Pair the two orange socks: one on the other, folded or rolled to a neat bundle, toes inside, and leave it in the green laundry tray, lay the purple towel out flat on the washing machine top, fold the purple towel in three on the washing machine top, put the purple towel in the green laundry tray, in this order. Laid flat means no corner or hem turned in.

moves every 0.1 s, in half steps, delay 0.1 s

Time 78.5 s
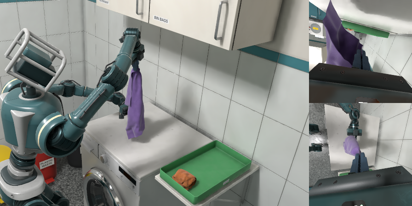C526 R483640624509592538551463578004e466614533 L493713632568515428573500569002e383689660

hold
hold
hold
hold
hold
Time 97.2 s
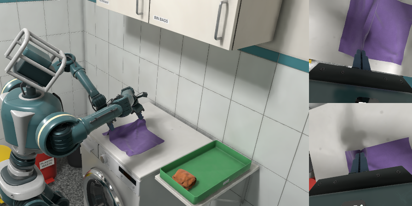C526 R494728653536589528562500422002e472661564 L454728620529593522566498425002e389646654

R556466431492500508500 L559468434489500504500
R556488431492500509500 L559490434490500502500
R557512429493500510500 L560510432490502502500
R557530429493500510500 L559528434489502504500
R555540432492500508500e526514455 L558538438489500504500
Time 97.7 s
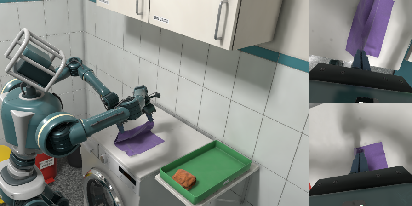C526 R508722634528593523562500422002e483657548 L470722603525596514566494425002e402648642

R544546443493500506500e520518465 L547546446492500503500
R538548453496500505500e516520474 L539546456493500501500
R528550466 L530546467
R522548475497500503500 L522546475496500498500
R518550477 L518548479
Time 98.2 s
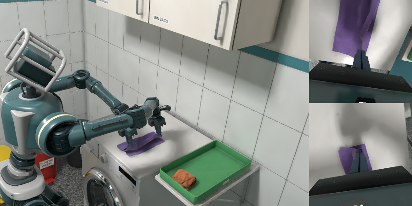C526 R520734620523596519562500422002e488662540 L482733589521597508566491426002e413660629

R518546479499500502510 L516544483498502499510
R512528483499500502507 L513526486500500500507
R507504490500500500514 L508508491500500500512
R505492493 L505498493
R507492494 L505498493
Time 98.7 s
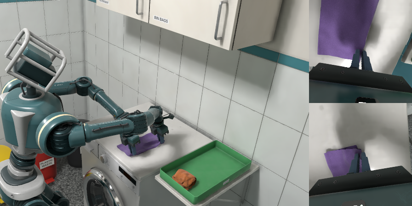C526 R523742615522596517562500422008e490666538 L485742585522597506566490426009e416666624

L504498495
hold
L500500500
hold
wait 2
R504470491 L504472495
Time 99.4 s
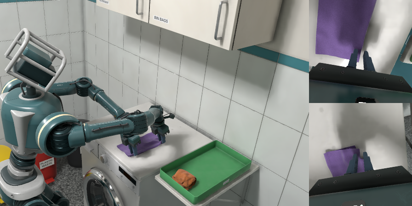C526 R524741614522596517562500422018e490666537 L486741584522597506566490426018e416667623

R508444482500504500509 L505446493499498502506
R508440477501516503500 L481436514501492503500
R501458477501528507514 L450444539505484504507e475442543
R497468477501534507500 L433452560505478504500e464440558
R493472475503538508511 L426456564504476506507e459446559
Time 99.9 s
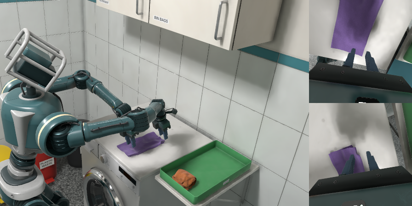C526 R525729609521597514548502412037e491659531 L478727590519598510573493432030e412655630

R489476476503538508500 L423460567505476509500
R483480475501538507506 L422462569505478509500
R471484477500540509500 L423468571504478506500
R463488475502540510500 L424474574503480503500
R456492476503542508500 L425482578501482503500
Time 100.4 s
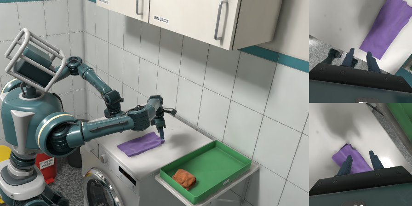C526 R520724603519598510517506402052e491655527 L460719606512598516584499446038e401646643

R449498476503542508504 L427488582501484503503
R442500477502542510500e499482482 L429490583501484503500
R439502476502544510500 L429492583501484503500e417486551
R436504477502544510500 L427492582499484502500e413488545
R435504478502544510503 L428492580500484500500
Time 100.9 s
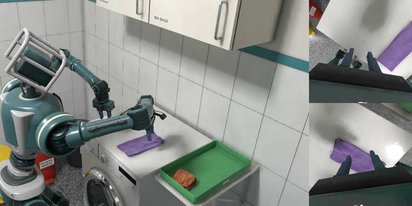C526 R504724596514599506474509404056e491650521 L439715630508598518592499460041e376641661

R437504479502544510500 L430492581502484501500
R438506482502542510500 L431490579501484503500
R438512486502542510500 L439492571499486502500
R436520492502544510500 L449494558499490502500
R430536505502544510500 L470498533502494501500
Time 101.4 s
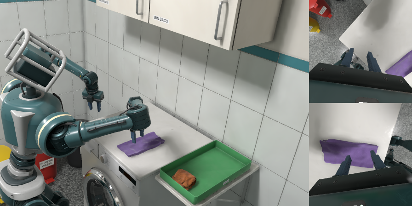C526 R487726592508600503438508422059e491649519 L423713649506598519596500472041e353643669

R432546516502542510500e496508540 L491498511
R454536515501528507500
R479516508501514503500
R493506501
hold
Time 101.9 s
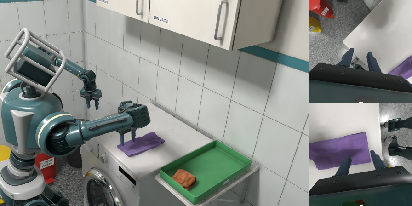C526 R477733595504600503422505437059e491651525 L422713650506598520596500473041e352643669

hold
hold
R495534496
R492566494501500498500
R492568494
R496546498
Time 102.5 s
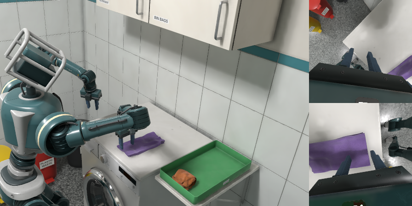C526 R475742594505600503422506437059e491656527 L422713650505598520596500474041e352643669

R498526499
R500510500500500500482
R502504501
R504504502500500500463
hold
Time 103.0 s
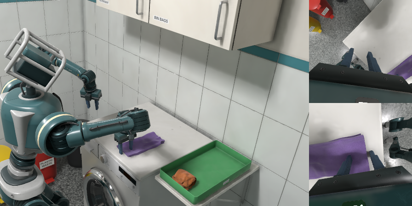C526 R475746594504600503422505437044e492657528 L422713650506598520596500473041e352643669

R505502504503500499490
R503502503501500498490
R502502501500500500490 L500500500
R502502501500500500490
R500502500500500500491
